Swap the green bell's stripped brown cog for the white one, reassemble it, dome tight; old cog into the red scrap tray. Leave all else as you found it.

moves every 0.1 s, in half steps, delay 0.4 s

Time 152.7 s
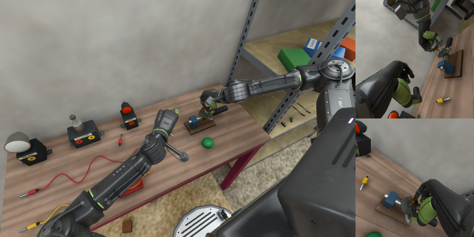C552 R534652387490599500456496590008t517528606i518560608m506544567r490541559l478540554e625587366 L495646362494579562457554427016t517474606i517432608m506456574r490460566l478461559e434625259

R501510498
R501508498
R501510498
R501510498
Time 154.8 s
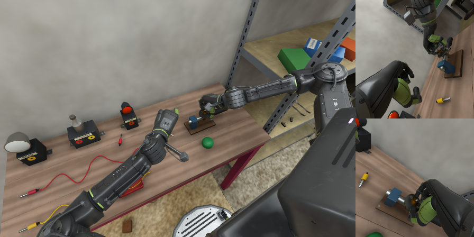C552 R533659386489599501456495590018t517522607i518567608m506544568r490541560l478540554e624591367 L495646362494579562457554427016t517474606i517432608m506456574r490460566l478461559e434625259

R499478497
R499468497r500500502
R501466496500496500500l501499501e507480494
R500476494502486501500r500499501
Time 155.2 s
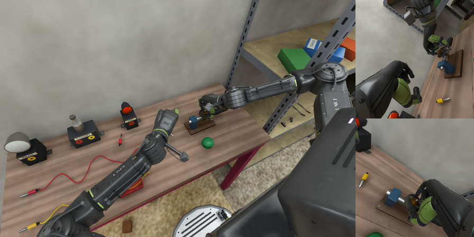C552 R534659386489599501456495590019t517523606i517570608m506544573r490541563l478540557e624591367 L495646362494579562457554427016t517474606i517432608m506456574r490460566l478461559e434625259

R501486486503472499500
R503486475503454497500
R505484465506438496500
R506486457508424497500e540490481
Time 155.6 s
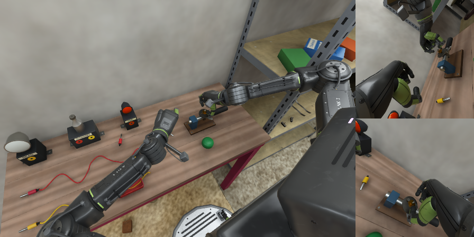C552 R533653386489599501455495589018t517524606i517570608m506544574r490541565l478540559e625588366 L495646362494579562457554427016t517474606i517432608m506456574r490460566l478461559e434625259

R506490453506418496500
R506492453505420498500
R505498455505424498500
R506502457505424498500e506524502
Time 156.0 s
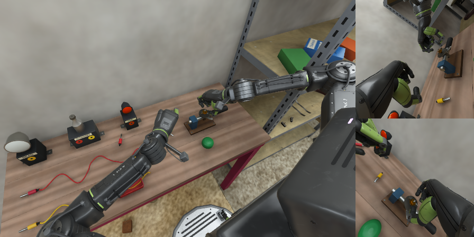C552 R534651382491600500429493571018t517524606i517570608m506544574r490540566l479539559e631587364 L495646362494579562457554427016t517474606i517432608m506456574r490460566l478461559e434625259

R506506457504424495500e496534509
R507514455504420495500e481532514
R506520453503414497500e467528519
R504526457501412496500e454526523
